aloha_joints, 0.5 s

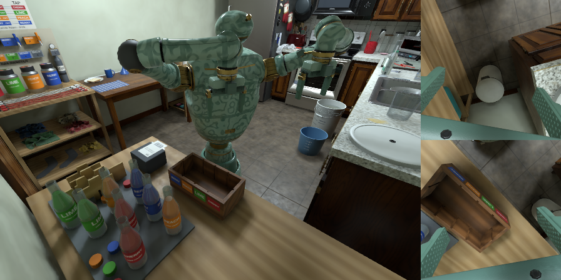R joints 133 38 -97 116 -96 112 -140, 387 -139 313, 0 0 -100, 0 100 0, 110. L joints 135 44 -97 106 163 -124 106, 426 199 349, 0 0 -100, 0 100 0, 110. Torso joints 295. Base. Camera 978 -406 615, -79 28 -55, 34 94 0
[2.355, 0.772, -1.699, 1.856, 2.844, -2.165, 1.857, 1.00, 2.321, 0.671, -1.685, 2.026, -1.682, 1.958, -2.444, 1.00, 0.295, 0.000, 0.000, 0.000]

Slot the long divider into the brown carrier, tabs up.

[2.355, 0.772, -1.699, 1.857, 2.844, -2.165, 1.857, 1.00, 2.317, 0.929, -1.747, 2.147, -1.778, 2.002, -2.004, 0.27, 0.295, 0.000, 0.000, 0.000]
